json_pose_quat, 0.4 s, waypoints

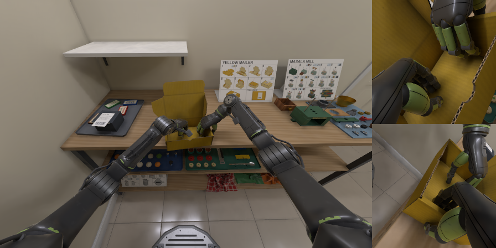R 566 -115 26, -1 1 -100, -16 99 1, 24, tips 16 28 123, 21 66 125, 4 69 124, -12 72 121, -28 68 109. L 577 15 20, 13 -8 -99, -89 42 -15, 13, tips 14 -33 124, 21 -60 125, 4 -60 125, -12 -61 122, -28 -63 109. Base. Head 0 43. Camera 102 0 542, 73 0 -68, 0 -100 0
{"right": {"position": [0.566, -0.115, 0.026], "rotation": [0.002, 0.080, -0.997, -0.004], "gripper": 0.024, "thumb": [0.016, 0.028, 0.123], "index": [0.021, 0.066, 0.125], "middle": [0.004, 0.069, 0.124], "ring": [-0.012, 0.072, 0.121], "little": [-0.028, 0.068, 0.109]}, "left": {"position": [0.577, 0.015, 0.020], "rotation": [0.033, -0.534, 0.842, -0.071], "gripper": 0.013, "thumb": [0.014, -0.033, 0.124], "index": [0.021, -0.060, 0.125], "middle": [0.004, -0.060, 0.125], "ring": [-0.012, -0.061, 0.122], "little": [-0.028, -0.063, 0.109]}, "base": [0.000, 0.000, 0.000], "head": [0.001, 0.751]}

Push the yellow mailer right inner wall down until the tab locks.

{"right": {"position": [0.569, -0.123, 0.029], "rotation": [0.007, 0.080, -0.996, -0.047], "gripper": 0.007, "thumb": [0.018, 0.055, 0.115], "index": [0.020, 0.049, 0.120], "middle": [0.004, 0.062, 0.123], "ring": [-0.012, 0.069, 0.120], "little": [-0.028, 0.064, 0.109]}, "left": {"position": [0.577, 0.017, 0.006], "rotation": [0.033, -0.534, 0.842, -0.067], "gripper": 0.012, "thumb": [0.016, -0.034, 0.125], "index": [0.022, -0.060, 0.126], "middle": [0.004, -0.060, 0.126]}}
